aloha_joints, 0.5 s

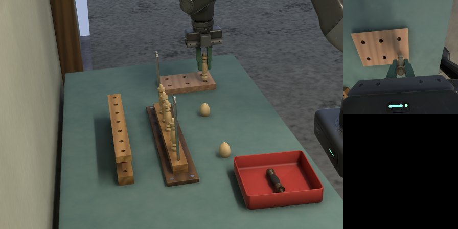R joints 32 41 82 0 57 -128, 468 -333 75, 0 0 -100, -99 -10 0, 19. Torso joints 396. Base. Camera 620 1335 736, -2 -90 -44, -100 5 -6
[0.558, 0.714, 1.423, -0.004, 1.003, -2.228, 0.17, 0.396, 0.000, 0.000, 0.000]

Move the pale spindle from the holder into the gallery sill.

[0.559, 0.669, 1.395, -0.004, 1.077, -2.229, 0.00, 0.396, 0.000, 0.000, 0.000]
